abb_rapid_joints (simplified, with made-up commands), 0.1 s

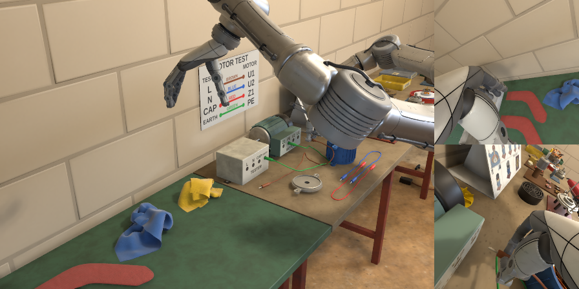R joints 78 61 -101 78 -109 77 -39, 642 -433 62, 14 6 -99, -14 -99 -8, 0, tips 18 42 121, 19 62 122, 7 49 68, -11 46 60. L joints 94 89 -61 87 -100 91 -136, 611 452 513, 0 0 -100, -89 -46 0, 104, tips 9 10 133, 25 -112 135, 6 -113 135, -11 -113 131. Torso joints 810. Camera 65 1250 833, 48 -77 -41, -85 -52 -2
T_ROB_R: MoveAbsJ [77.8,61.2,-100.9,77.8,-109.4,77.5,-39.0], v10, fine, tool0;
T_ROB_R: g_MoveTo 0.0;
T_ROB_R: Set_thumb [18.3,41.9,121.1];
T_ROB_R: Set_index [19.1,61.9,122.0];
T_ROB_R: Set_middle [6.9,48.5,67.7];
T_ROB_R: Set_ring [-10.8,46.3,60.1];
T_ROB_L: MoveAbsJ [93.5,89.3,-60.8,86.7,-100.3,91.1,-135.7], v10, fine, tool0;
T_ROB_L: g_MoveTo 103.7;
T_ROB_L: Set_thumb [8.8,9.9,133.1];
T_ROB_L: Set_index [24.9,-112.5,134.8];
T_ROB_L: Set_middle [6.5,-112.6,135.3];
T_ROB_L: Set_ring [-11.4,-113.2,131.3];
Set_torso [809.9];

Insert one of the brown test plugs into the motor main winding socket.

T_ROB_R: MoveAbsJ [77.1,59.7,-100.3,73.6,-108.5,76.7,-40.8], v200, fine, tool0;
T_ROB_R: Set_thumb [21.3,72.9,104.1];
T_ROB_R: Set_index [25.8,33.4,101.7];
T_ROB_R: Set_middle [6.9,48.1,67.4];
T_ROB_R: Set_ring [-10.8,45.9,60.2];
T_ROB_L: MoveAbsJ [93.5,89.4,-60.8,86.8,-100.3,91.1,-135.6], v10, fine, tool0;
